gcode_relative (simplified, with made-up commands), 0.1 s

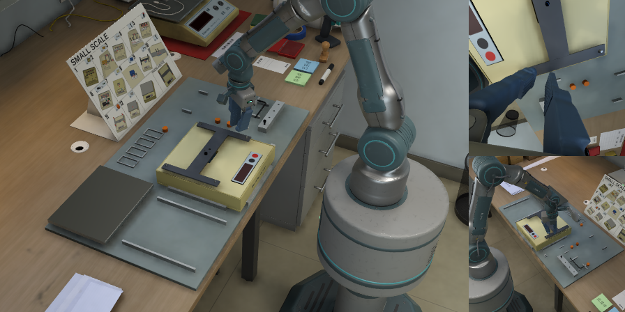R 486 -31 120, 6 -3 -100, 85 -53 7, 20. Base. Camera -149 1273 1259, 33 -67 -66, -89 -45 1

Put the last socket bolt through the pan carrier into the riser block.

G91 G1 X-4.9 Y-23.6 Z-3.3 A-0.4 B-0.6 C5.7 S20.0
